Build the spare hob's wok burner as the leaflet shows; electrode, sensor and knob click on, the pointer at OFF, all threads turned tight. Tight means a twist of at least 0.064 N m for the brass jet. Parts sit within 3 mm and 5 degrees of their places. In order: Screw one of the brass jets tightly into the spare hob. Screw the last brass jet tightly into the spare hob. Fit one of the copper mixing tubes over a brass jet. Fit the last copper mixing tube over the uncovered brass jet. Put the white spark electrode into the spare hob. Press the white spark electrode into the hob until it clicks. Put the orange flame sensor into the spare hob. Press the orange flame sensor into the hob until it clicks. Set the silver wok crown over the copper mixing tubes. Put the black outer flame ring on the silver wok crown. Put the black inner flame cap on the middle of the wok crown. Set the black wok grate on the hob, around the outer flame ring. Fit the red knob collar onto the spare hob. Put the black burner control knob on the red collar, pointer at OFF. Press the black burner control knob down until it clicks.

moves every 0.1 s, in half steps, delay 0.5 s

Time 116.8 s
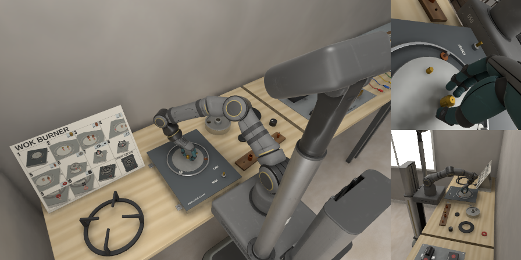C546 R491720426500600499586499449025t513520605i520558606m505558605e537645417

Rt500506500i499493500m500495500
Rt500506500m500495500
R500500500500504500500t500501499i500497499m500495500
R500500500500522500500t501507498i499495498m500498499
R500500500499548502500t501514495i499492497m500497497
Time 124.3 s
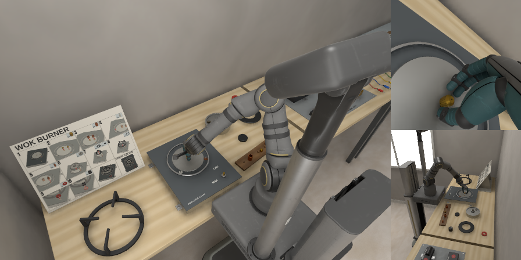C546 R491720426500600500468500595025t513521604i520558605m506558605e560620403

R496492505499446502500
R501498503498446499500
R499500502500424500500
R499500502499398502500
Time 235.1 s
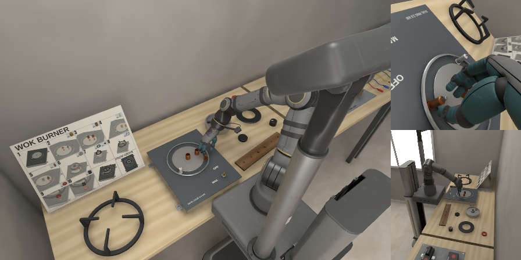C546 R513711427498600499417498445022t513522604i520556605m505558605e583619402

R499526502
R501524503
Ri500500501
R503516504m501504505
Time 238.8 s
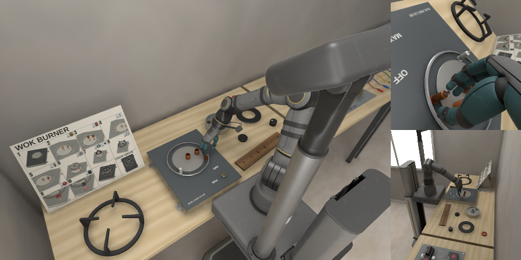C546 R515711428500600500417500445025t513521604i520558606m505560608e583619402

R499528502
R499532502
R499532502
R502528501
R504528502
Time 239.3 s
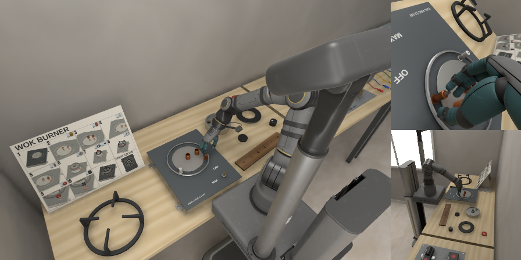C546 R515712428500600500417500445024t513521604i520558606m505558605e583620403

Ri499500499m500505505
R506518505i499499499m500506507
R506502505m501508509
R506486505m501509509
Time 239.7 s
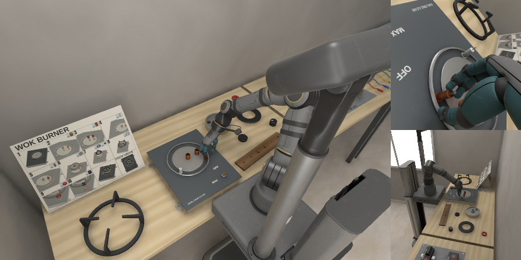C546 R514715428499600500417499445022t513521604i521558606m505555602e583622406

R505474503m501510509
R504470502m501509506
R501476498
Rm500498498
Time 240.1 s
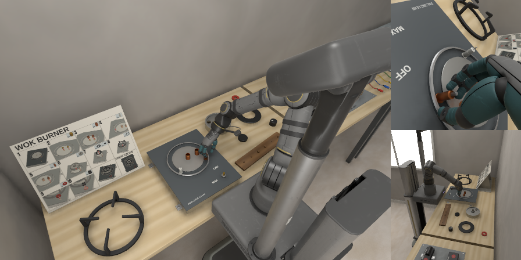C546 R514716427499600500417499445022t513521604i520558605m505553599e583622407

Rm499495496
Rm499495496
hold
hold
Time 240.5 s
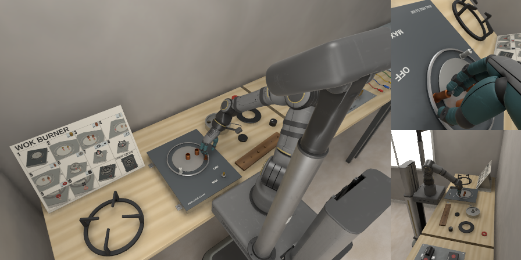C546 R515713428500600500417500445026t513521604i520557605m506562609e583620403

R501506503
R500512504
R500520504
R501524503
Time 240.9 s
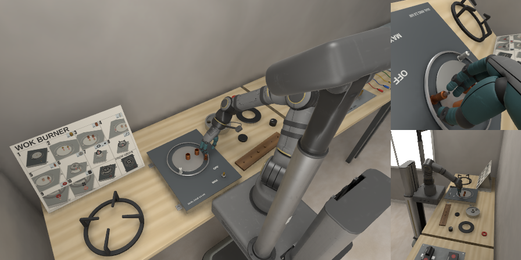C546 R515711428500600500417500445024t513521604i520557605m505558606e583619402

R501526503
R502528501
R501526503i500501501
R501528503
Ri501503502m501502501
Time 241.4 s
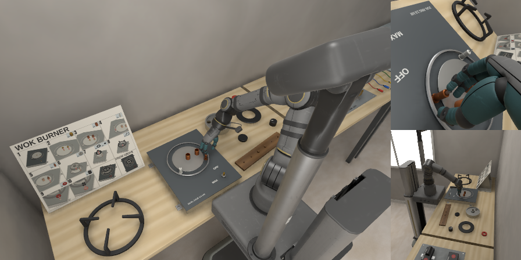C546 R515713428500600500417500445024t513521604i520557605m505558605e583620404

Ri501504503m501503502
Ri501505503m501504502
Ri500506503
Rm501505502
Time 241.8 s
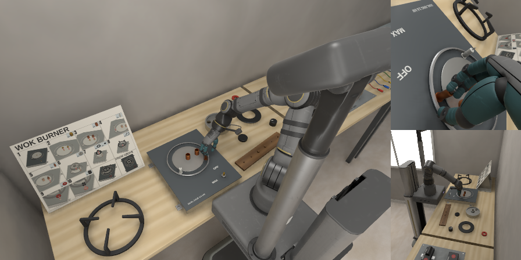C546 R515715428499600499417499445022t513521604i520555604m505556604e583622406

Ri500507503
Ri500508503m501506502
hold
R503520504i500509503m501506502
R501506503m501506502
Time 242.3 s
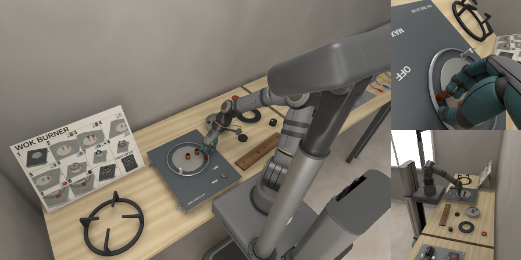C546 R514715428498600499417498445021t513521604i520555604m505555604e584622406

R501490503i500509503m501506502
R499476502
R496472498
R498476499m500499500
Ri500495499m499496499
Ri500494498
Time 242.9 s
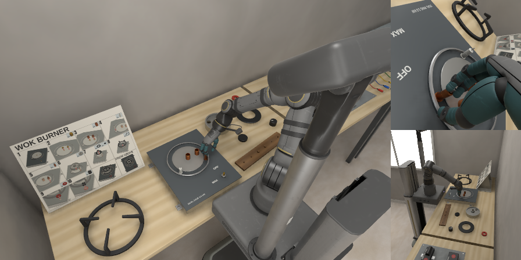C546 R515715428498600499417498445023t513521604i520557605m505558605e584622406

Ri500494498
hold
R501500503t500497500i500502499m500502499
R502500505t500491501i500509500m500508500
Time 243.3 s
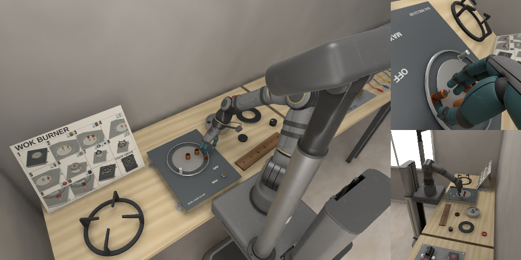C546 R515711428500600500417500445029t513521604i520565608m506562607e583620403

R502500510t500486500i500514500m500513499
R508500530500504500500t500488500i500512500m500512500
R513500557500506500500m500507500
R521500596500512500500
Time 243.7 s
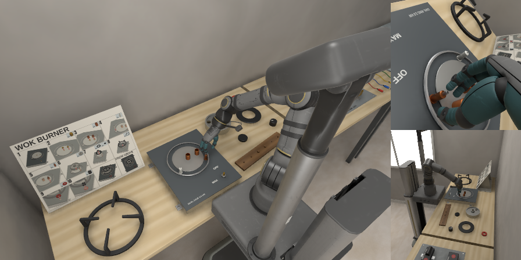C546 R515711428500600500417500445024t513521604i520558605m505558606e583619402

R529504626500514500500
R534506649500518500500
R537508657500518500500
R538508659500520500500
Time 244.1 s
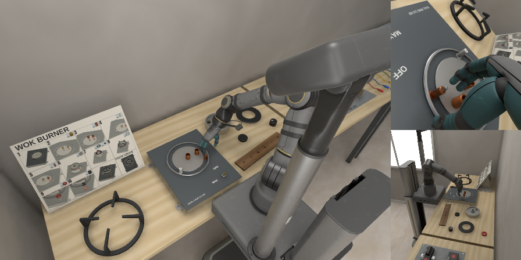C546 R515711431500600500416500446050t512508604i520571605m505571605e583620403

R538508659501520498500
R537508652503518499500
R532508639503516499500
R526506609502514501500
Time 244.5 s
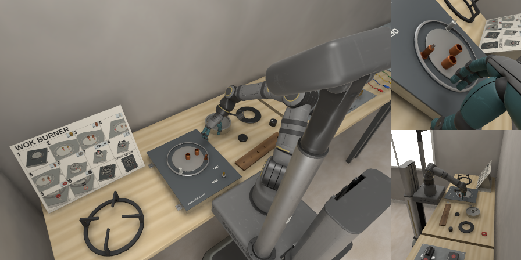C546 R520711452500600499412499453054t512506604i520573605m505572605e584626411

R517504577
R509502542502506501500
hold
hold
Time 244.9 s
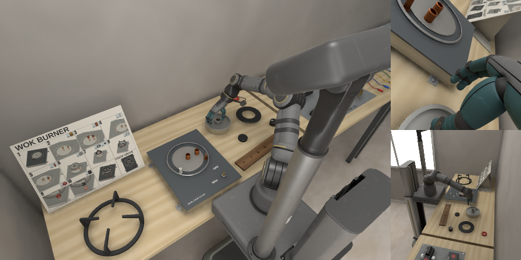C546 R526712478500600499407500462054t512506604i520573605m505572605e582639423

hold
hold
R500508500
R500520500
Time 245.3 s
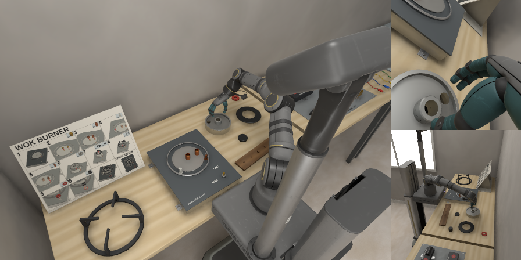C546 R529713490500600500405500467054t512506604i520573605m505572605e577650429

R500538500
R501548498501500498500
R501552498
R500546500
R500536500
R500524500
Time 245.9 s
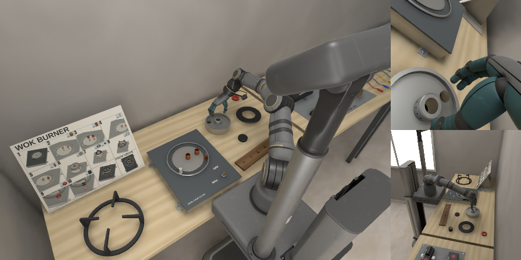C546 R529714491500600500405500468054t512506604i520573605m505572605e577651430

R500512500
hold
hold
R500500500
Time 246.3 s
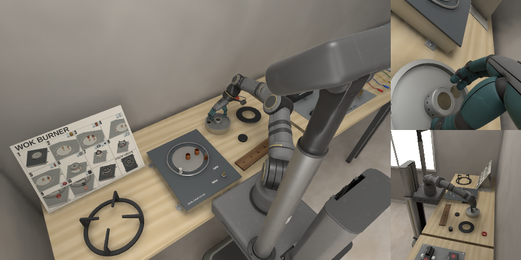C546 R529723490500600500405500468054t512506604i520573605m505572605e577654431

hold
hold
hold
hold
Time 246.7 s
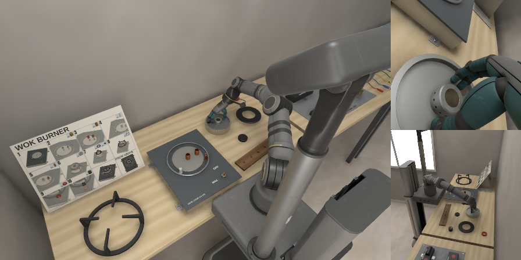C546 R529726491500600500405501468054t512506604i520573605m505572605e577655431

R501500498
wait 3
Rt500504500i500497500m500497500
R500498500497500501500t500506500i500494500m500495500
Rm500495500
Rt500505500i500495500m500495500
R498500499t500504500i500495500m500495500
Rt500504500i500495500m500495500
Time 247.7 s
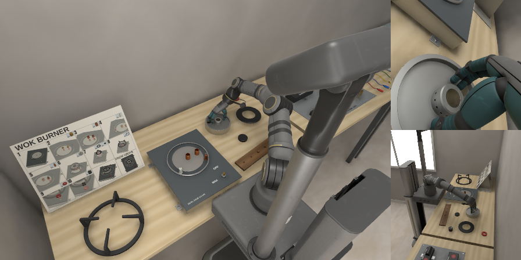C546 R529726490500600500405501468053t512506604i520573605m505572605e578655431

Rt500504500i500495500m500495500
R500500500t500504500i500495500m500495500
Rt500499500i500495500m500495500
Rt500504500i500498500m500498499
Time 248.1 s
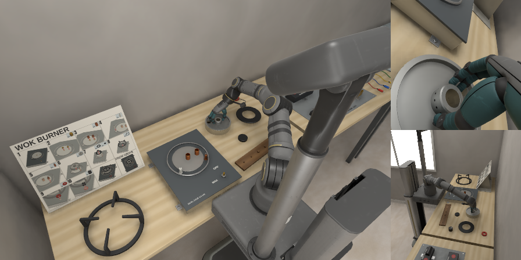C546 R529726490500600499405500468041t513513604i520566605m505566606e577656431

Rt501515497i499494499m500494498
Rt502526493i498490497m500490496
R500498500t502528492i498488497m499488496
R500494500t502528491i498486496m499486495
R500488500500502500500
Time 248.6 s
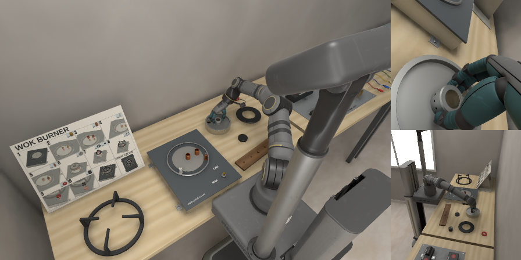C546 R529726490500600499405500468034t513514605i520560605m505560606e577656431

R496480498500504500500
R486466491500514500500
R470454484500528500500
R448440469500550500500
R429436453500570500500
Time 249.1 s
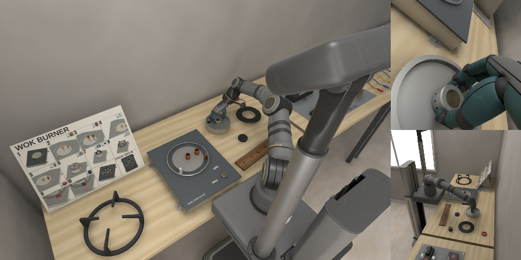C546 R529726490500600499405500468030t513517604i520560605m505560605e577656431

R413442437500590500500
R407452425500602500500
R410466418500608500500
R418474417500608500500
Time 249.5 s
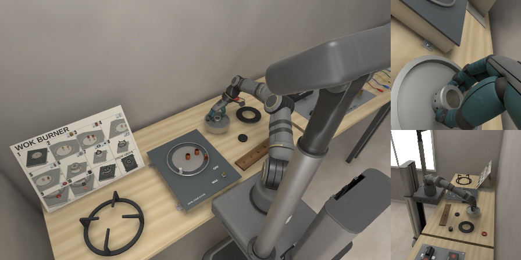C546 R527721489500600499403500474030t513517604i519560605m505560605e578651430

R436478425500594500500
R452478438502576501500e408448399
R465480448502562501500e425468411
R468482452499556502500e435480418
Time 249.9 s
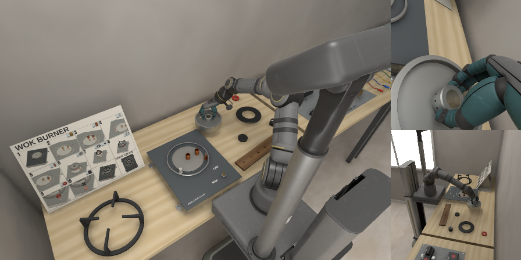C546 R514712480500600499402501521030t513517604i519560605m505560605e577631418

R467484447499556502500e440486421
R470484442499560502500e450490423
R474484437500564500500e460494430
R478486434501568498500e469498439
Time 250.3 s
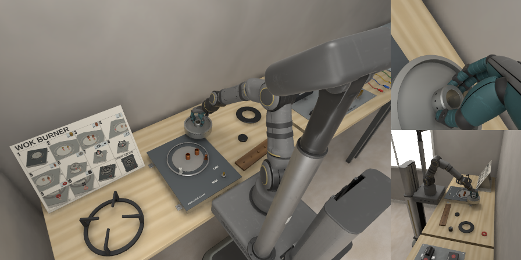C546 R502709467501600499429501570030t513517604i519560605m505560605e560617399

R477486418501582498500e473500445
R477486399503596499500
R480486387503604499500
R487488388503600499500
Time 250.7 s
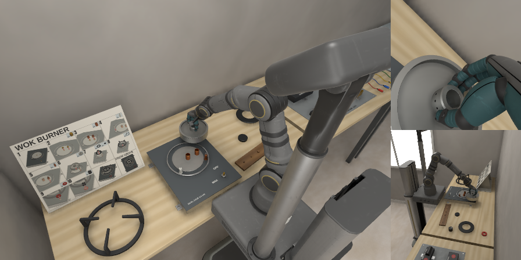C546 R497706458500600498455501589030t513517604i519560605m505560605e550614386

R491492407501580498500
R495496431499558497500
R499498460t501527491i499486496
R500500480498516499500
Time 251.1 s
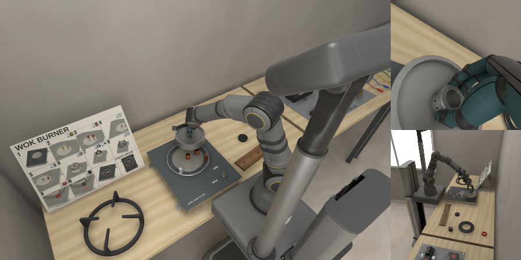C546 R493704445500600498498502600030t513517604i519560605m505560605e545613376

R501498494
R500498500498502499500
hold
hold
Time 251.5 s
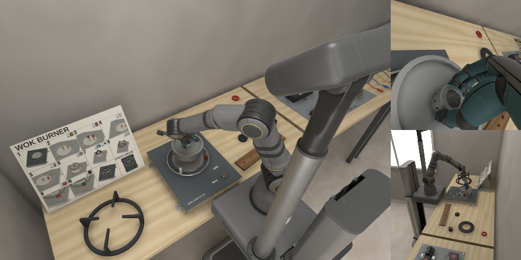C546 R491703428499600501546500589030t513517604i519560605m505560605e540615371

hold
hold
hold
R503498504
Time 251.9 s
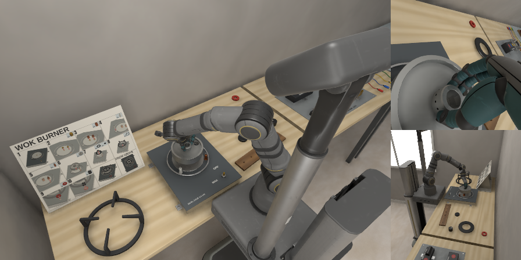C546 R490703426500600500552500585030t511517604i520559605m505560605e539616371

hold
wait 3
R502502501500502500500
R502508501502502501500
R504516502502504501500t503527491
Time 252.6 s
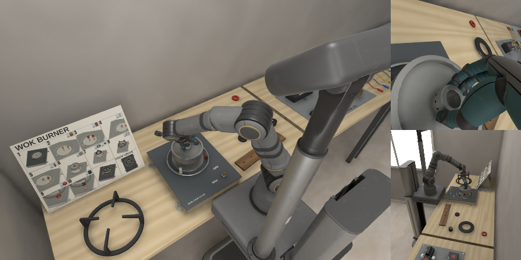C546 R490703426500600500552500585030t511517604i520559605m505560605e539616371

R504524502502506501500
R502530501
R502536501
R502536501
R502534501
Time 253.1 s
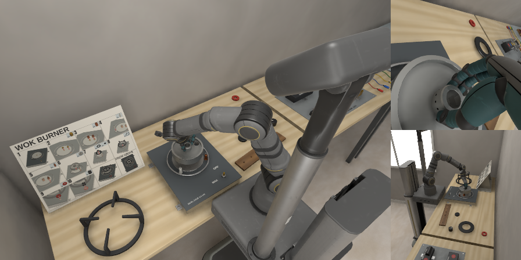C546 R491704426500600500553500585030t511517604i520559605m505560605e539616371

R502526501
R501516503
R501508503
hold
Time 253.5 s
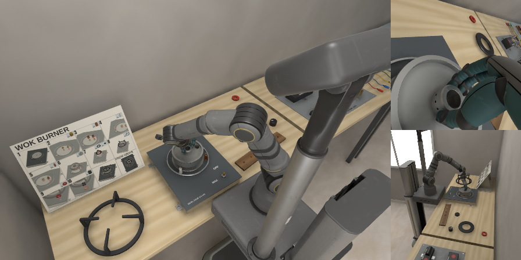C546 R491709426500600501555499584030t512517604i520559605m505560605e536618371

hold
Rt503521495i498490498m500489497
R502502501t501507499i499496499m500496499
Rt500499500i500501500m500501500
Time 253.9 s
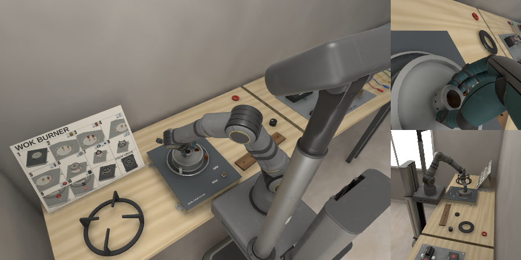C546 R491714426500600501555499584030t512517604i520559605m505560605e533619371

Rt500499500
R502498501t500499500i500502500m500502500
R501490503t500499500i500502500m500502500
R503480504t500495500i500506500m500506500
R506472507500498500500t501493500i500508500m500507500
